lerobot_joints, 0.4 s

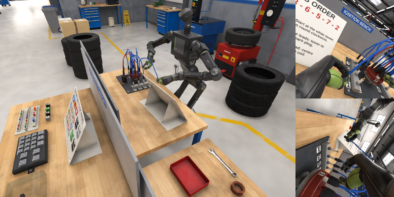R joints 36 53 -59 131 23 -33 -39, 456 -73 991, 91 13 -40, -15 99 -2, 18, tips 15 30 124, 24 63 125, 7 63 125, -10 40 66, -21 39 59. L joints 21 69 -64 130 147 32 -13, 411 140 946, 36 -86 -37, -92 -39 1, 8, tips 15 -35 124, 23 -57 125, 6 -60 126, -10 -43 56, -22 -42 51. Torso joints 457. Base. Camera 1115 1296 1708, -37 -72 -59, -89 46 0
{"right_j1.pos": 36.3, "right_j2.pos": 53.0, "right_j3.pos": -58.9, "right_j4.pos": 130.9, "right_j5.pos": 22.5, "right_j6.pos": -32.9, "right_j7.pos": -39.2, "right_grip.pos": 19, "right_thumb_x.pos": 15.0, "right_thumb_y.pos": 30.1, "right_thumb_z.pos": 124.5, "right_index_x.pos": 23.7, "right_index_y.pos": 63.1, "right_index_z.pos": 125.3, "right_middle_x.pos": 6.6, "right_middle_y.pos": 63.4, "right_middle_z.pos": 125.3, "right_ring_x.pos": -10.0, "right_ring_y.pos": 40.2, "right_ring_z.pos": 66.1, "right_little_x.pos": -21.3, "right_little_y.pos": 38.8, "right_little_z.pos": 59.4, "left_j1.pos": 21.4, "left_j2.pos": 69.1, "left_j3.pos": -64.1, "left_j4.pos": 130.1, "left_j5.pos": 146.6, "left_j6.pos": 32.0, "left_j7.pos": -12.8, "left_grip.pos": 8, "left_thumb_x.pos": 15.0, "left_thumb_y.pos": -35.4, "left_thumb_z.pos": 124.3, "left_index_x.pos": 23.5, "left_index_y.pos": -56.8, "left_index_z.pos": 124.9, "left_middle_x.pos": 6.0, "left_middle_y.pos": -59.8, "left_middle_z.pos": 125.5, "left_ring_x.pos": -10.3, "left_ring_y.pos": -42.8, "left_ring_z.pos": 56.1, "left_little_x.pos": -21.9, "left_little_y.pos": -41.7, "left_little_z.pos": 51.3, "t1.pos": 457.5, "forward.pos": 0.0, "left.pos": 0.0, "turn_left.pos": 0.0}

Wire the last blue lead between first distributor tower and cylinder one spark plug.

{"right_j1.pos": 36.3, "right_j2.pos": 53.0, "right_j3.pos": -58.8, "right_j4.pos": 130.9, "right_j5.pos": 22.5, "right_j6.pos": -32.9, "right_j7.pos": -39.2, "right_grip.pos": 19, "right_thumb_x.pos": 14.5, "right_thumb_y.pos": 29.8, "right_thumb_z.pos": 124.6, "right_index_x.pos": 23.7, "right_index_y.pos": 63.1, "right_index_z.pos": 125.3, "right_middle_x.pos": 7.0, "right_middle_y.pos": 63.7, "right_middle_z.pos": 125.5, "right_ring_x.pos": -10.0, "right_ring_y.pos": 40.2, "right_ring_z.pos": 66.3, "right_little_x.pos": -21.2, "right_little_y.pos": 38.9, "right_little_z.pos": 60.0, "left_j1.pos": 22.3, "left_j2.pos": 57.2, "left_j3.pos": -58.8, "left_j4.pos": 122.6, "left_j5.pos": 139.7, "left_j6.pos": 19.3, "left_j7.pos": -3.5, "left_grip.pos": 0, "left_thumb_x.pos": 16.7, "left_thumb_y.pos": -53.9, "left_thumb_z.pos": 117.6, "left_index_x.pos": 21.8, "left_index_y.pos": -48.5, "left_index_z.pos": 122.0, "left_middle_x.pos": 5.5, "left_middle_y.pos": -49.1, "left_middle_z.pos": 120.7, "left_ring_x.pos": -10.5, "left_ring_y.pos": -42.8, "left_ring_z.pos": 56.0, "left_little_x.pos": -21.2, "left_little_y.pos": -40.8, "left_little_z.pos": 52.1, "t1.pos": 457.5, "forward.pos": 0.0, "left.pos": 0.0, "turn_left.pos": 0.0}
